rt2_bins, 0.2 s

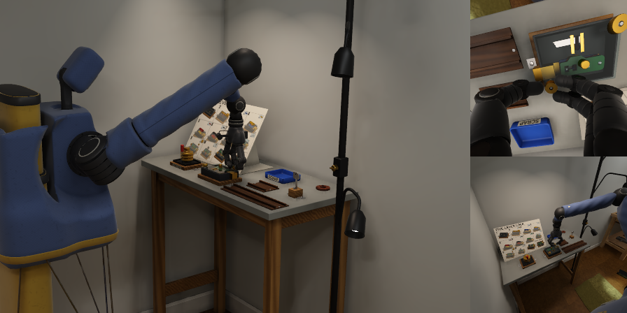R 718 -96 914, 0 0 -100, 22 98 0, 16, tips 0 -20 157, 15 19 160, -15 18 159. Base. Camera -837 -2288 1658, 56 79 -25, 82 -57 1

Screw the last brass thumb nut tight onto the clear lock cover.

0 129 128 128 128 128 203 227 128 127 128 128 128 128 128 128 128 128 128 128
